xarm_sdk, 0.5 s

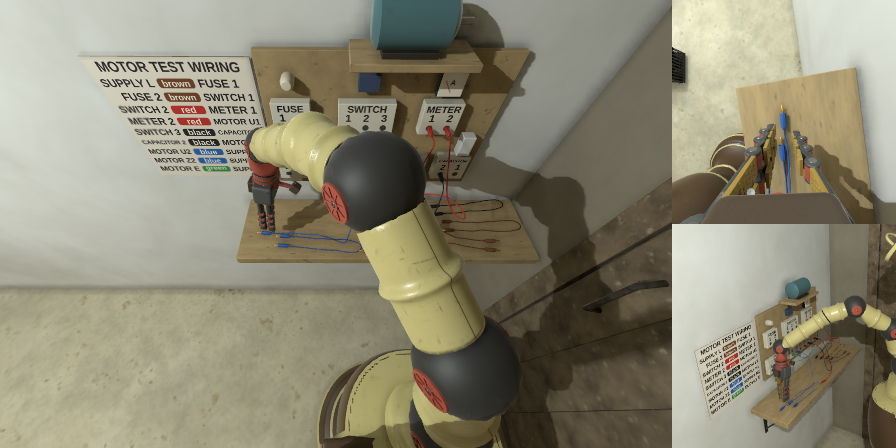R 557 378 72, -5 14 -99, 99 -15 -7, 25. Base. Camera 50 192 742, 59 -3 -81, -4 -100 0
arm.set_servo_cartesian([556.6, 377.6, 71.7, -175.9, -7.5, 80.6])
arm.set_gripper_position(158)
base.move(0.0, 0.0, 0.0)

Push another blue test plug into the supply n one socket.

arm.set_servo_cartesian([555.6, 381.7, 56.6, -175.8, -8.2, 82.3])
